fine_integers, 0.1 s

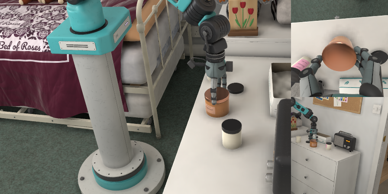R 597 -272 72, 0 -10 -100, 0 100 -10, 79, tips 0 -49 122, 19 41 123, 0 45 123, -19 42 123. Camera 802 -1330 825, -33 76 -56, 94 31 -14
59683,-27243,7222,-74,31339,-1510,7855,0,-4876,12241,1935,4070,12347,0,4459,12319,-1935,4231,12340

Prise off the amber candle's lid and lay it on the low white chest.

59690,-27286,7255,-71,31339,-1503,6015,0,-1377,11979,1935,2557,12361,0,2666,12326,-1935,2734,12352
